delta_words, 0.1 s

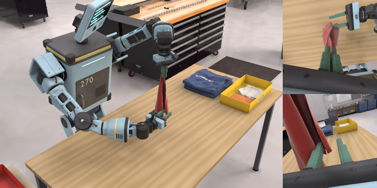R 122 933 1363, 66 -1 75, 75 1 -66, 32. L 107 711 1401, 1 100 0, -92 1 -39, 2. Base. Camera 1138, -1 51 86, 100 2 0

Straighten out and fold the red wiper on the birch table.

R right 10 away 12 tipaway 0 L right 0 tipaway 0 close 2 B500500500
